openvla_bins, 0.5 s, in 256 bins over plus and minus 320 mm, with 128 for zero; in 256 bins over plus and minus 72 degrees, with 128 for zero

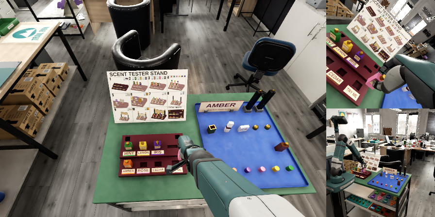R 79 186 639, -1 61 79, -6 -79 61, 17, tips 15 31 124, 22 63 125, 4 64 125. Base. Head 87 53. Camera 776, 0 -61 -80

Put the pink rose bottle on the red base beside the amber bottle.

128 128 128 128 128 128 5 128 128 128 128 128 128 128 128 128 77 128 127 128 128
